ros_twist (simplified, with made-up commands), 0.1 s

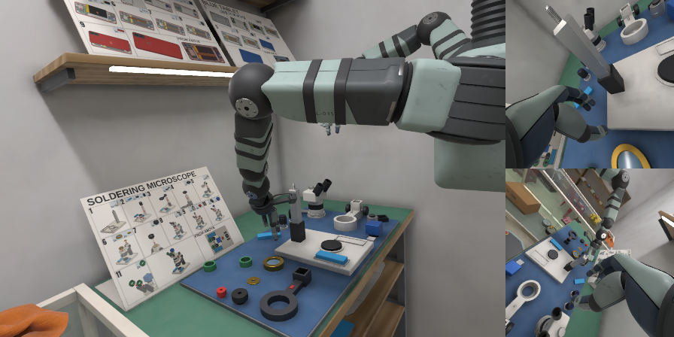R 471 -235 345, 0 0 -100, 9 100 0, 27, tips 13 12 104, 13 66 105, 5 36 62, -8 34 55. L 533 55 80, -9 -7 -99, -58 81 0, 39, tips 13 -13 104, 20 -65 105, 5 -65 105, -8 -34 55. Base. Camera 41 677 420, 65 -74 -18, -76 -65 -11

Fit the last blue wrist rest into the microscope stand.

right_twist: {linear: {x: 0.000, y: 0.000, z: 0.000}, angular: {x: 0.00, y: 0.00, z: 0.00}}
right_gripper: {position: 0.027}
right_thumb: {thumb_x: 0.000, thumb_y: 0.000, thumb_z: 0.000}
right_index: {index_x: 0.000, index_y: 0.000, index_z: 0.000}
right_middle: {middle_x: 0.000, middle_y: 0.000, middle_z: 0.000}
right_ring: {ring_x: 0.000, ring_y: 0.000, ring_z: 0.000}
left_twist: {linear: {x: 0.177, y: -0.115, z: -0.024}, angular: {x: -0.09, y: 0.21, z: 0.23}}
left_gripper: {position: 0.040}
left_thumb: {thumb_x: 0.000, thumb_y: 0.000, thumb_z: 0.000}
left_index: {index_x: 0.000, index_y: 0.000, index_z: 0.000}
left_middle: {middle_x: 0.000, middle_y: 0.000, middle_z: 0.000}
left_ring: {ring_x: 0.000, ring_y: 0.000, ring_z: 0.000}
cmd_vel: {linear: {x: 0.000, y: 0.000}, angular: {z: 0.00}}
